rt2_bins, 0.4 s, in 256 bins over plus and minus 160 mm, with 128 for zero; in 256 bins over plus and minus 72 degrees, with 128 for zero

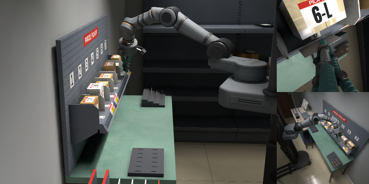R 770 -202 233, 28 -40 -87, 70 -54 47, 4. Camera -175 1602 706, 42 -86 -29, -90 -43 -1

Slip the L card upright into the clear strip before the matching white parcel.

0 127 127 125 128 128 128 255
